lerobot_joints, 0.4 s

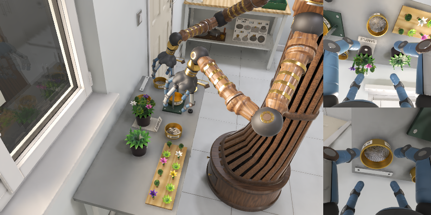R joints 56 51 -98 100 37 -77 -1, 703 -215 93, 31 2 -95, 62 76 22, 115, tips 0 -67 179, 67 0 179, 0 67 179, -67 0 179. L joints 68 59 -98 129 44 -93 13, 600 248 249, 34 0 -94, -68 70 -24, 114, tips 0 67 179, 67 0 179, 0 -67 178, -67 0 179. Torso joints 459. Camera 617 1286 1098, 4 -75 -66, -100 -6 2
{"right_j1.pos": 55.8, "right_j2.pos": 50.6, "right_j3.pos": -97.9, "right_j4.pos": 100.0, "right_j5.pos": 37.2, "right_j6.pos": -77.0, "right_j7.pos": -0.9, "right_grip.pos": 59, "right_thumb_x.pos": 0.0, "right_thumb_y.pos": -67.5, "right_thumb_z.pos": 179.0, "right_index_x.pos": 67.1, "right_index_y.pos": 0.0, "right_index_z.pos": 178.8, "right_middle_x.pos": 0.0, "right_middle_y.pos": 67.1, "right_middle_z.pos": 178.8, "right_ring_x.pos": -67.2, "right_ring_y.pos": 0.0, "right_ring_z.pos": 178.8, "left_j1.pos": 67.9, "left_j2.pos": 59.1, "left_j3.pos": -97.7, "left_j4.pos": 128.5, "left_j5.pos": 43.6, "left_j6.pos": -92.8, "left_j7.pos": 12.8, "left_grip.pos": 58, "left_thumb_x.pos": 0.0, "left_thumb_y.pos": 67.0, "left_thumb_z.pos": 178.6, "left_index_x.pos": 67.2, "left_index_y.pos": 0.4, "left_index_z.pos": 178.6, "left_middle_x.pos": 0.0, "left_middle_y.pos": -66.5, "left_middle_z.pos": 178.5, "left_ring_x.pos": -66.8, "left_ring_y.pos": -0.2, "left_ring_z.pos": 178.6, "t1.pos": 459.2}

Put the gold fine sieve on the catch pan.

{"right_j1.pos": 55.5, "right_j2.pos": 48.6, "right_j3.pos": -99.1, "right_j4.pos": 95.9, "right_j5.pos": 35.4, "right_j6.pos": -73.4, "right_j7.pos": -2.2, "right_grip.pos": 59, "right_thumb_x.pos": 0.0, "right_thumb_y.pos": -67.3, "right_thumb_z.pos": 179.0, "right_index_x.pos": 67.1, "right_index_y.pos": 0.0, "right_index_z.pos": 179.3, "right_middle_x.pos": 0.0, "right_middle_y.pos": 67.1, "right_middle_z.pos": 179.3, "right_ring_x.pos": -67.1, "right_ring_y.pos": 0.0, "right_ring_z.pos": 179.2, "left_j1.pos": 67.9, "left_j2.pos": 59.1, "left_j3.pos": -97.7, "left_j4.pos": 128.5, "left_j5.pos": 43.6, "left_j6.pos": -92.8, "left_j7.pos": 12.8, "left_grip.pos": 58, "left_thumb_x.pos": 0.0, "left_thumb_y.pos": 67.1, "left_thumb_z.pos": 178.6, "left_index_x.pos": 67.7, "left_index_y.pos": 0.4, "left_index_z.pos": 178.6, "left_middle_x.pos": 0.0, "left_middle_y.pos": -66.9, "left_middle_z.pos": 178.5, "left_ring_x.pos": -67.1, "left_ring_y.pos": -0.3, "left_ring_z.pos": 178.6, "t1.pos": 459.2}
